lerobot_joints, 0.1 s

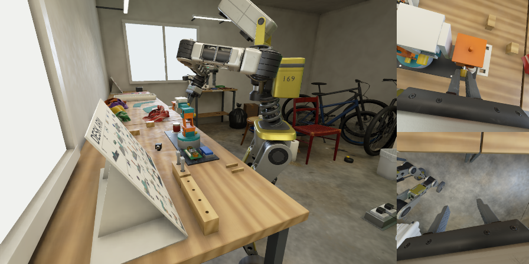R joints 90 86 -69 117 -80 109 -15, 330 -390 267, 0 0 -100, 74 -68 0, 64. L joints 101 -5 -105 93 -102 93 132, 419 -45 161, 41 27 -87, 56 -83 1, 14. Torso joints 437. Base. Camera 145 938 352, 19 -93 -32, -98 -20 -1
{"right_j1.pos": 90.5, "right_j2.pos": 86.1, "right_j3.pos": -69.0, "right_j4.pos": 116.6, "right_j5.pos": -80.1, "right_j6.pos": 108.8, "right_j7.pos": -15.2, "right_grip.pos": 58, "left_j1.pos": 100.9, "left_j2.pos": -5.2, "left_j3.pos": -105.2, "left_j4.pos": 93.5, "left_j5.pos": -102.4, "left_j6.pos": 93.0, "left_j7.pos": 132.3, "left_grip.pos": 12, "t1.pos": 437.1, "forward.pos": 0.0, "left.pos": 0.0, "turn_left.pos": 0.0}

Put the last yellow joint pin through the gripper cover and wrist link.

{"right_j1.pos": 90.5, "right_j2.pos": 86.1, "right_j3.pos": -69.0, "right_j4.pos": 116.6, "right_j5.pos": -80.1, "right_j6.pos": 108.8, "right_j7.pos": -15.2, "right_grip.pos": 58, "left_j1.pos": 100.9, "left_j2.pos": -4.7, "left_j3.pos": -105.3, "left_j4.pos": 93.2, "left_j5.pos": -102.6, "left_j6.pos": 92.6, "left_j7.pos": 131.6, "left_grip.pos": 0, "t1.pos": 437.1, "forward.pos": 0.0, "left.pos": 0.0, "turn_left.pos": 0.0}
